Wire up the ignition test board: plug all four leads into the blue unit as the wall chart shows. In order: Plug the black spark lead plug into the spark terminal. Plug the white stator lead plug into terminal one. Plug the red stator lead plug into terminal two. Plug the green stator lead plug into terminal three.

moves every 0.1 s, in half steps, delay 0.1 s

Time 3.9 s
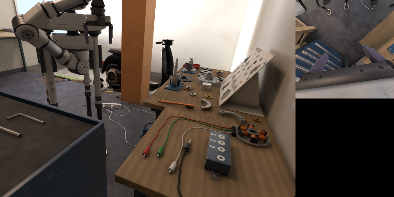C523 R439529485500600500583500556110e364515461

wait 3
R500502500e497496497
Re496492496
Re494488495
Re494488495
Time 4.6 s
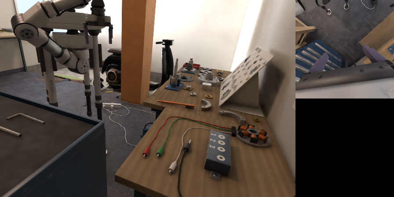C523 R439530485500600500583500556110e363514460

Re493484493
Re493482493
Re491480492
Re491480492
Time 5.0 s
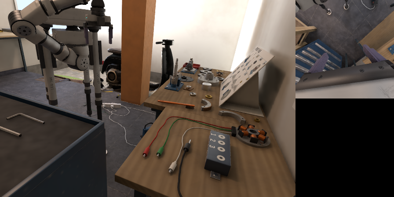C523 R439530485500600500583500556110e361510459

Re491478492
R500502500e491478492
Re492476491
Re492474491
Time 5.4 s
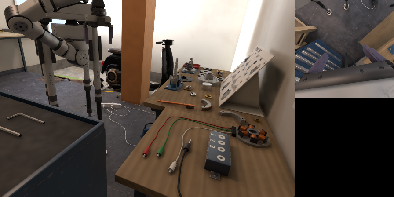C523 R439530485500600500583500556110e360506457

Re492472491
Re491472492
Re493472493
Re494474492
